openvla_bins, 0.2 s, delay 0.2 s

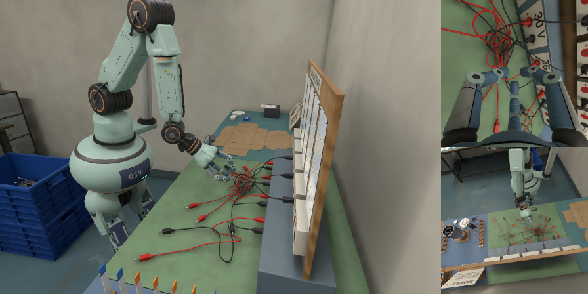R 27 97 911, 73 61 31, 39 0 -92, 22, tips 0 -19 146, 16 10 146, -17 10 147. Base. Camera 556, -1 -92 -40

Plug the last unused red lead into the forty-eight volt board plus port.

124 124 136 127 100 119 40 128 128 128 128 128 128 128 128 128 128 128 128
